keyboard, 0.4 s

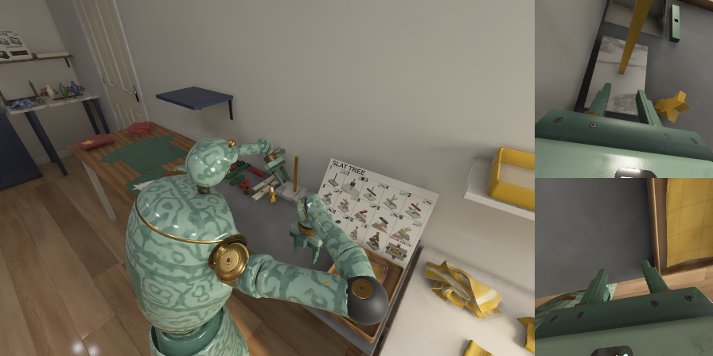R 124 687 564, 0 100 0, 75 0 -66, 59. L 82 717 1072, 52 72 -46, -66 -1 -75, 44. Base. Camera 789, -1 55 84, 100 1 0

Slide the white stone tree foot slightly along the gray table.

L> d15 f9 s7 l1
